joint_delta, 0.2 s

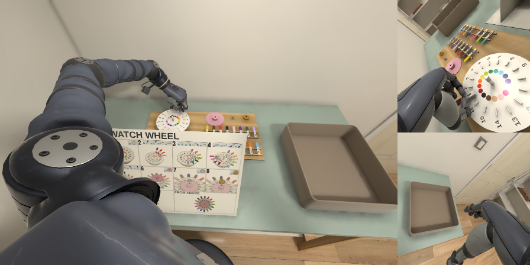R joints 103 52 -70 122 78 -98 67, 475 -183 417, 0 0 -100, 100 0 0, 96, tips 15 -12 123, 21 106 124, 4 106 125, -13 107 122, -28 104 102. L joints 67 69 -96 53 144 -64 -101, 488 529 55, 1 -2 -100, -46 89 -2, 0, tips 18 -35 107, 19 -55 108, 6 -44 70, -9 -41 63, -21 -39 57. Torso joints 720. Base. Head 43 51. Camera 106 51 645, 46 42 -78, 68 -74 0

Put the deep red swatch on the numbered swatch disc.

L497500501498502499497500t500498499i500501499m500500500r500500500l501500501 B500500500 E500500
